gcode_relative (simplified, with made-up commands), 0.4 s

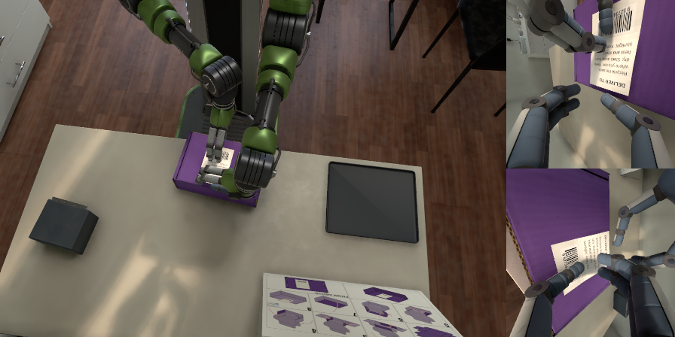R 455 62 105, 69 -7 -72, 71 -8 69, 19, tips 0 -18 145, 12 18 146, -12 18 147. L 544 57 116, -17 -73 -66, 13 65 -75, 30, tips 0 24 145, 12 -23 147, -12 -23 146. Base. Camera 879 194 1034, -39 -3 -92, -12 99 2

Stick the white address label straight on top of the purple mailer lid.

T1 G91 G1 X-1.0 Y0.0 Z0.1 A0.0 B0.0 C0.0 S41.6
T1 M100 (thumb) 0.0 -1.5 0.0
T2 G91 G1 X-0.3 Y0.0 Z0.2
